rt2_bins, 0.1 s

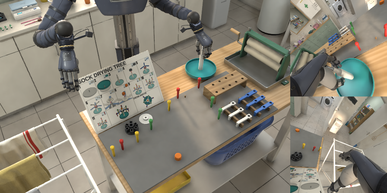R 546 -240 1195, 0 0 -100, 100 0 0, 96, tips 15 -12 123, 21 106 124, 4 106 125, -13 107 122, -28 104 102. L 203 434 989, 0 0 -100, -84 -54 0, 33, tips 15 -23 124, 24 -71 126, 6 -71 125, -10 -40 66, -22 -39 59. Base. Camera 1489 -6 1984, -71 5 -71, 12 99 -5

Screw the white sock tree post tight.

0 128 128 128 128 128 128 0 128 128 128 128 128 128 128 128 128 128 128 128 128 128 128 128 128 128 128 128 128 192 128 124 128 128 133 128 128 132 128 128 128 128 128 128 128 128 128 128
